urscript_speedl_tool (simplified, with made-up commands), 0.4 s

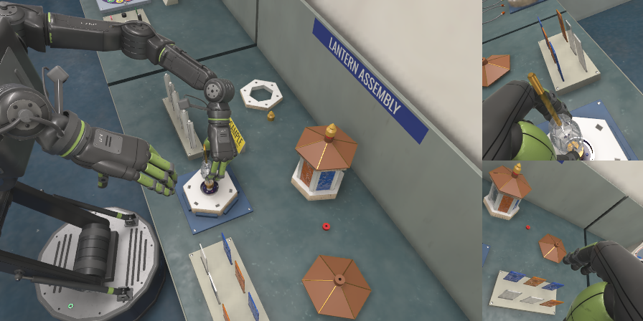R -184 530 361, 0 100 0, 100 0 10, 96, tips 15 -12 123, 21 106 124, 4 106 125, -13 107 122, -28 104 102. L -94 836 604, -34 93 -14, -41 -1 91, 34, tips 14 -22 124, 24 -71 126, 6 -71 125, -10 -43 56, -22 -42 51. Base. Camera 1731, 0 80 61, 100 0 0

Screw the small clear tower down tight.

right: speedl(in_tool([0.001, -0.001, 0.000, 0.00, 0.00, 0.00]), a=5)
right: rq_move(0)
right: set_thumb([0.000, 0.000, 0.000])
right: set_index([0.000, 0.000, 0.000])
right: set_middle([0.000, 0.000, 0.000])
right: set_ring([0.000, 0.000, 0.000])
right: set_little([0.000, 0.000, 0.000])
left: speedl(in_tool([0.001, 0.002, 0.000, 0.41, 0.00, -1.07]), a=5)
left: rq_move(148)
left: set_thumb([0.001, 0.002, 0.000])
left: set_index([0.000, -0.003, 0.000])
left: set_middle([0.000, -0.003, 0.000])
left: set_ring([0.001, 0.003, 0.011])
left: set_little([0.001, 0.003, 0.007])
set_base([0.000, 0.000, 0.000])
